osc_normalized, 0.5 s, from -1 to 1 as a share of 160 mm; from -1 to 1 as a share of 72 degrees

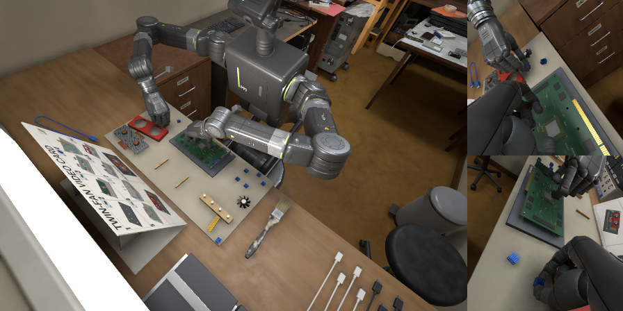R 435 -190 823, 1 0 -100, 25 97 0, 1, tips 15 35 125, 16 58 125, 6 44 72, -10 40 64, -21 39 57. L 417 10 850, -1 2 -100, -1 100 2, 22, tips 17 -21 106, 16 -73 108, 7 -43 72, -10 -40 62, -22 -39 55. Base. Camera 786 416 1531, -48 -33 -81, -66 75 9

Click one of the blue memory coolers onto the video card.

[0.031, 0.193, 0.246, 0.000, -0.003, -0.238, 1.00, 0.000, 0.000, 0.000, 0.000, 0.000, 0.000, 0.001, 0.002, -0.030, 0.001, 0.000, -0.030, -0.003, 0.005, -0.023, 0.097, 0.325, 0.404, -0.007, -0.008, 0.340, 0.54, 0.000, 0.000, 0.000, 0.000, 0.000, 0.000, 0.000, 0.000, 0.000, 0.001, 0.001, 0.023, 0.003, -0.002, 0.020, 0.000, 0.000, 0.000]
